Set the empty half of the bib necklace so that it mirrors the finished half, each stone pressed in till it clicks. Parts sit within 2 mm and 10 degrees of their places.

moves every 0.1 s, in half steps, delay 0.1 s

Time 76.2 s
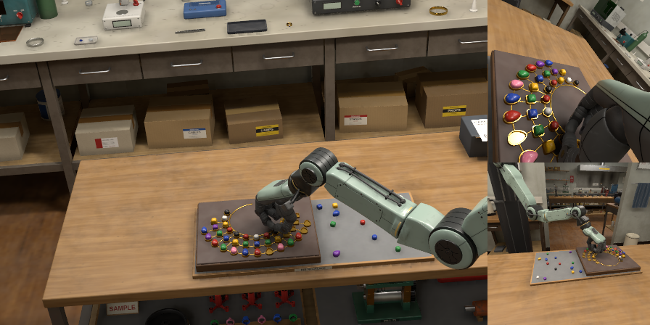C534 R502794608499600501428499569000t522547628i525564631m508552590r487548580e593749536

R504530498t501509497m500500496r500500496
R504530498m500500496r500500497
Rm500500496r500500497
Rm500500496r500500497
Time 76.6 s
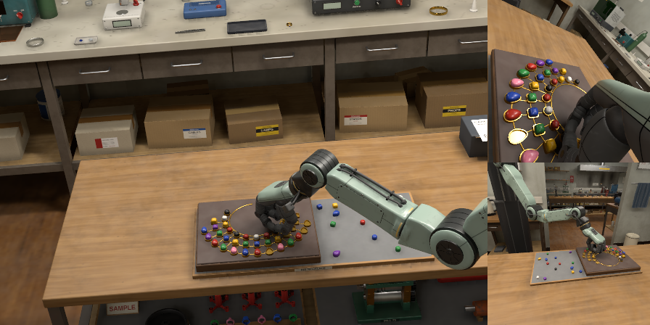C534 R502795608499600501428498569000t523547627i527561628m508552584r487548575e593749536

R504526498t501508498i500494498m500500497r500500497
R516508503t501504499i500498499m500500501r499500500
R532492508t500496501i498507501m500500506r500500505
R556490520t500490502i498514502m500500508r500499507
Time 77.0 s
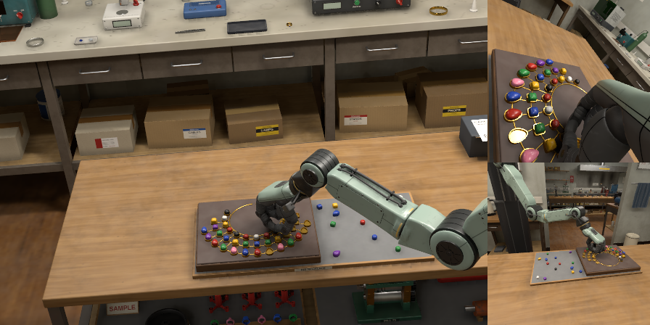C534 R503795608499600500428499569000t522548627i526561628m508552581r487548572e594750536

R576492527t500489502m500500507r500500506
R589498530m500500503
R596504535t500497500m500500501
R599510538r500500501
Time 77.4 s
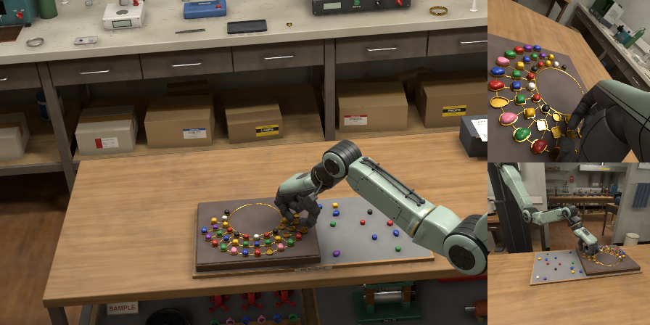C534 R518793613500600500428499569007t522538629i524575630m508552589r486548579e603754536

R599510538
R599510538
R597510537
R591510534
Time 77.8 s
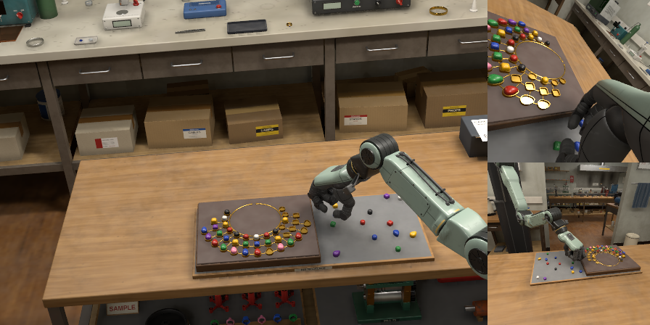C534 R540795621500600500428500569008t522537629i524575630m508552589r486548580e614758536

R581512531
R568512525
R553514518
R534516513
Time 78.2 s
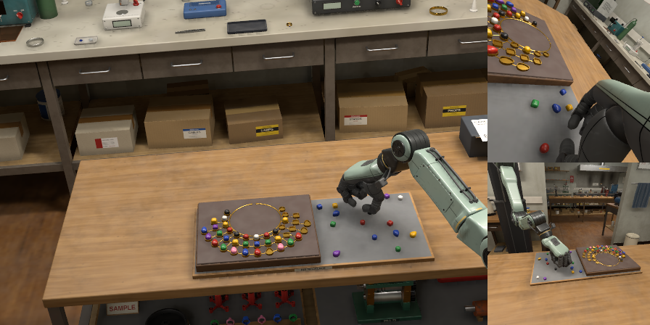C534 R558797628500600500428500569008t522537629i524575630m508552589r486548580e621760536

R519516508
hold
hold
R500500500
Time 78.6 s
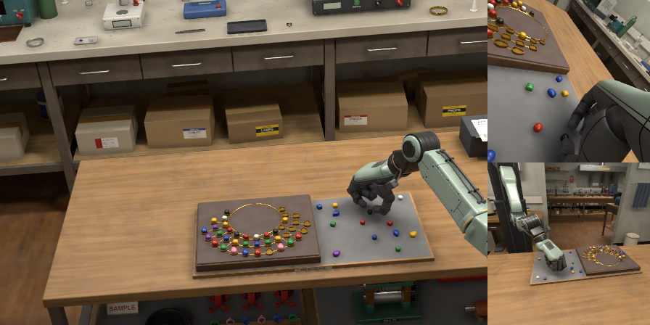C534 R563800630500600500428500569008t522537629i524575630m508552589r486548580e624760536

hold
R500502500
R500512500
R501520498t500502500i500498500
R501518498t500505500i500495500
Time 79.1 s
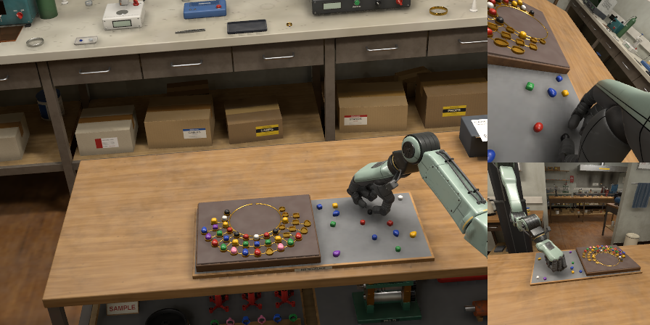C534 R563802630500600500428500569008t522537629i524575630m508552589r486548580e624760536

R500510500
Ri501495500
Rt500502500i501495500
Rt500497500i500500501
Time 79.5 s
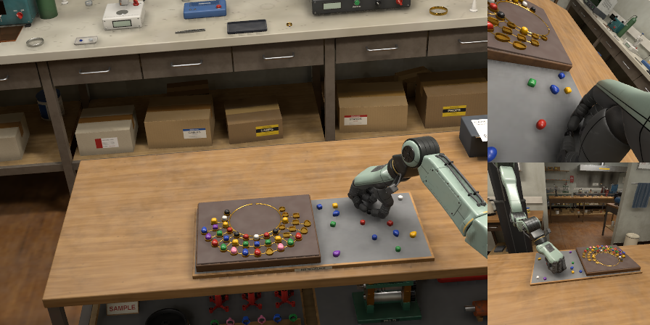C534 R563804630500600500428500569002t522541629i524571630m508552589r486548580e624761535

Rt500501499i500498499m500500499r500500499
Rt501505497i501495497m500500496r500500496
R498502499t501508496i501492496
R493494499500502500500m500500496r500500496
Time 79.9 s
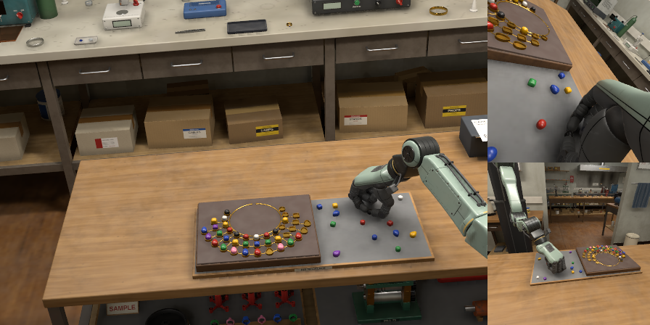C534 R564804630500600500428500569001t522541628i524570630m508552588r486548579e624761535

R483486499500504500500t500508497i501492497m500500496r500500497
R463480501500508500500m500500496r500500497
R442478501500512500500t501508497m500500496r500501497
R423480501500516500500m500500496r500501497
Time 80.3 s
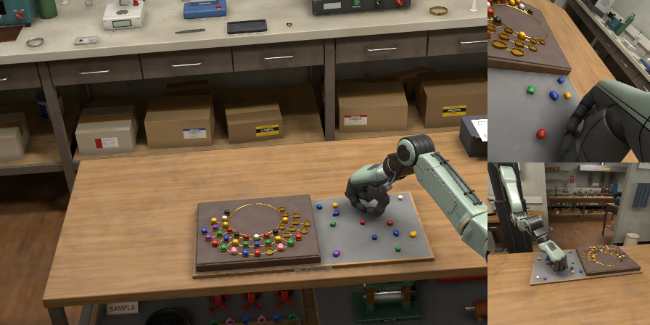C534 R559801630500600500430500572000t522542628i524569630m508552582r486548574e622760536

R411480501500518500500
R403480500500520500500t501508497i502492496m500500497r500501497
R403480500500522500500
R403482500502522501500m500501498r500501497
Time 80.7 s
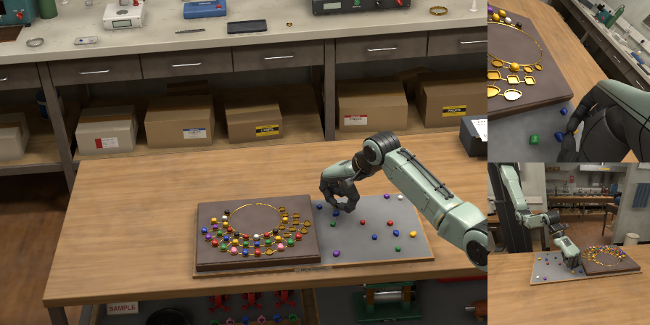C534 R541797630500600499441501581000t522542628i524569630m508552578r486549571e611755540

R405484502502520501500
R413486501503518500500
R423488501502516501500m500501499r500502499
R438494500502512501500
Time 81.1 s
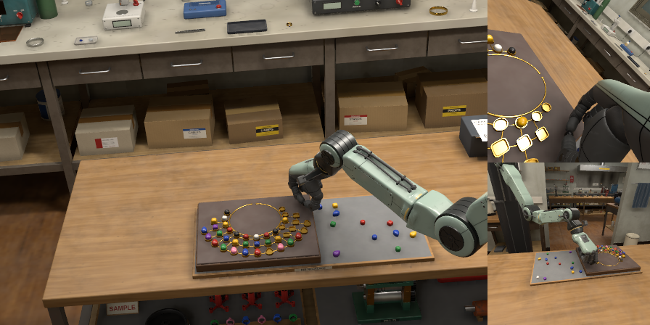C534 R520794630500600500454500589000t522542628i525569630m508553577r486550568e597747544

R450498500500510500500
R467506499500508500500
R482510500
R493508499
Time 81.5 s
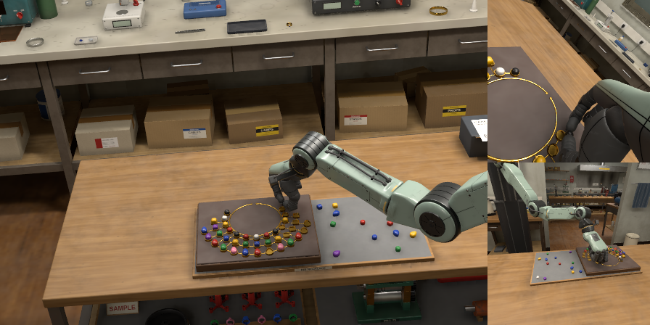C534 R508793631500600500462501592000t522542628i525569630m508554576r486552567e587739547

hold
hold
hold
R500502500
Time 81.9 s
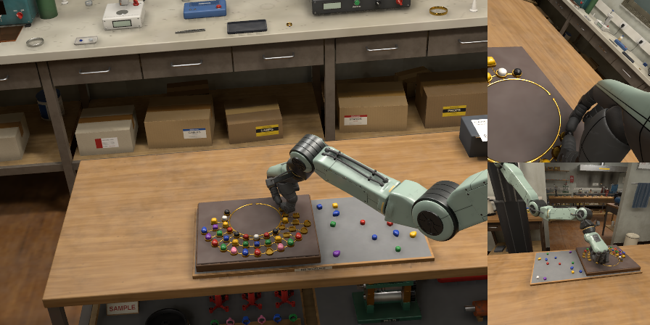C534 R507794630500600500462500592000t522542628i525569630m508554576r486552567e587739547

R500504500
R502506501
R502508501t501506498i500493497
R500506500500502500500t500502499i500498499
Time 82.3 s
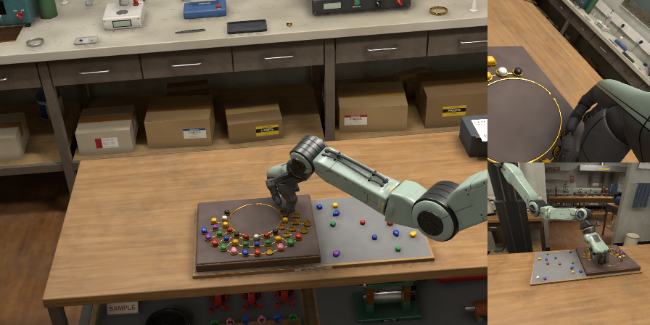C534 R507795631500600500462500592000t522542628i525569630m508554576r486552567e587739547

Rt500499500i501500500
Ri501501500
Rt500499500i500501500
Ri499502500
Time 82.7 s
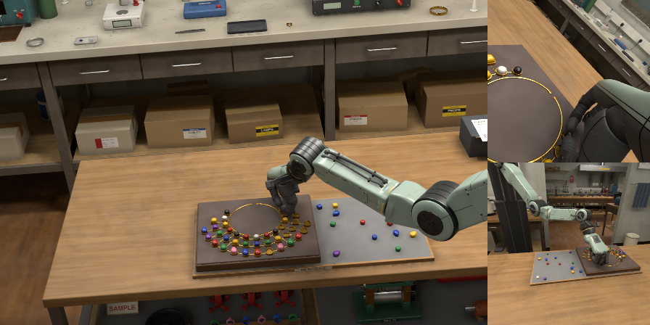C534 R507796631500600500463500593002t522541628i526569631m508554576r486552567e587739547

Rt500497500i499503500
Rt500497499i500503499
Rt500498500i500503500m500499502r500499502
Rm500499507r500498506
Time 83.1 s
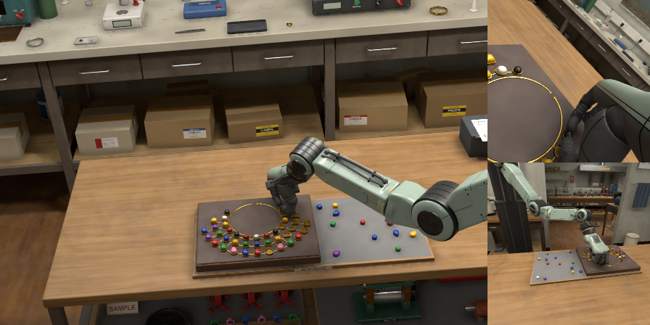C534 R507796631500600500463500593005t522539628i525572630m508554576r486552567e587739547

R500498500t500501501i499499501m499498514r500496512
R500488500t500502500i499498500m499499511
R500480500t501504499i500496498m500500504r500499504
R503484500t500503500i500497500m500501502r500500502
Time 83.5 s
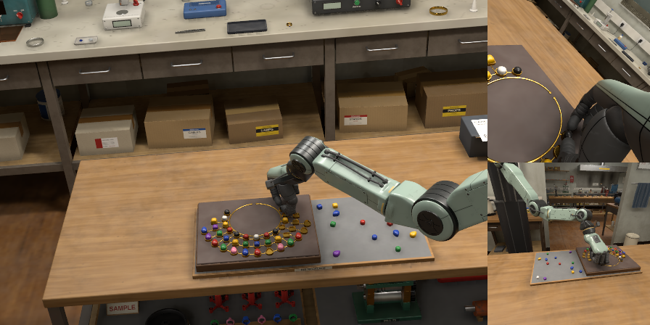C534 R507795631500600500463500593004t522539629i524573631m508552588r486548578e587739547

R502492501t500504500i500495500
Rt500503501i500496501m500500502
Rt500503500i501495500
R500504500t500503500i501495500
